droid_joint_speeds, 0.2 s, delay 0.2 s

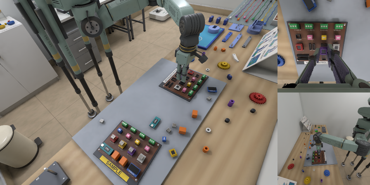R joints -59 103 92 100 78 86 -38, 734 74 68, 0 0 -100, -5 -100 0, 21. Torso joints 613. Base. Camera 931 -441 570, -47 47 -75, 78 61 -10

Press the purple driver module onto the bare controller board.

[0.04, -0.06, 0.08, -0.01, 0.07, -0.06, -0.01, 0.91, 0.000, 0.000, 0.000, 0.00]
